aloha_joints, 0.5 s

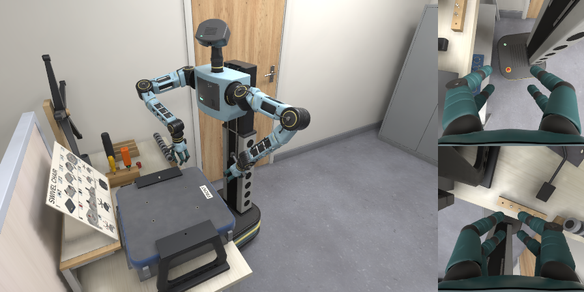R joints 84 19 -117 114 -107 67 -1, 305 -25 823, -3 -1 -100, 19 -98 0, 20, tips 19 -18 131, 19 18 131, -19 18 131, -19 -18 131. L joints 52 96 -124 133 82 -22 10, 132 226 781, -8 -55 -83, -99 14 0, 60, tips 19 38 131, 19 -38 131, -19 -38 131, -19 38 131. Torso joints 728. Base. Camera 836 1037 1635, -51 -68 -52, -79 61 -2
[0.913, 1.670, -2.161, 2.316, 1.434, -0.383, 0.171, 0.53, 0.019, 0.038, 0.131, 0.019, -0.038, 0.131, -0.019, -0.038, 0.131, -0.019, 0.038, 0.131, 1.458, 0.326, -2.041, 1.986, -1.862, 1.162, -0.023, 0.18, 0.019, -0.018, 0.131, 0.019, 0.018, 0.131, -0.019, 0.018, 0.131, -0.019, -0.018, 0.131, 0.728, 0.000, 0.000, 0.000]

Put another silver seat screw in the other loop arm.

[0.913, 1.669, -2.161, 2.315, 1.433, -0.383, 0.172, 0.54, 0.019, 0.038, 0.131, 0.019, -0.038, 0.131, -0.019, -0.038, 0.131, -0.019, 0.038, 0.131, 1.222, 0.252, -2.209, 1.853, -2.178, 1.031, 0.121, 0.18, 0.019, -0.018, 0.131, 0.019, 0.018, 0.131, -0.019, 0.018, 0.131, -0.019, -0.018, 0.131, 0.728, 0.000, 0.000, 0.000]
